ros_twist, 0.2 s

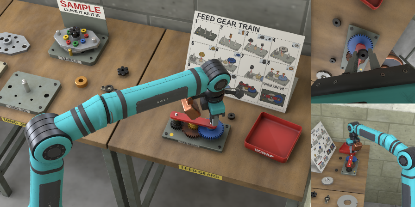R 552 -488 121, 0 0 -100, -84 -54 0, 27. Camera -524 -809 1565, 57 29 -77, 36 -93 -8

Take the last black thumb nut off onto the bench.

twist: {linear: {x: -0.109, y: -0.164, z: 0.001}, angular: {x: 0.01, y: 0.00, z: -0.33}}
gripper: {position: 0.022}
